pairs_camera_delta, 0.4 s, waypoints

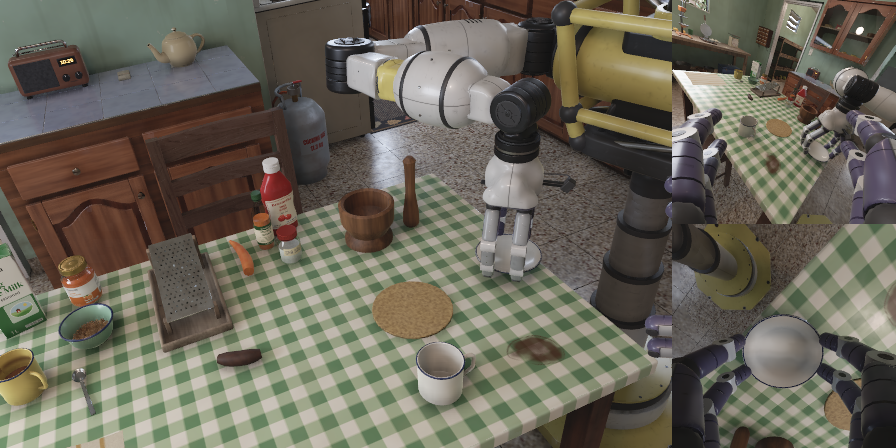R 376 57 1207, 10 82 56, -37 56 -74, 121, tips 30 -76 235, 29 71 235, -29 71 235, -29 -72 235. L 467 54 759, -82 -6 57, 39 -78 48, 202, tips 29 117 235, 29 -117 234, -29 -117 234, -29 117 234. Camera 823, -10 -82 -57

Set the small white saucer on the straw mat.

R: position x=-61 y=+7 z=-31 rotation rx=+1.4 ry=+11.4 rz=+8.0 grip=-15 thumb thumb_x=+0 thumb_y=+7 thumb_z=+0 index index_x=+0 index_y=-11 index_z=+0 middle middle_x=+0 middle_y=-11 middle_z=+0 ring ring_x=+0 ring_y=+12 ring_z=+0 | L: position x=+0 y=+1 z=+1 rotation rx=+0.0 ry=+0.1 rz=-0.2
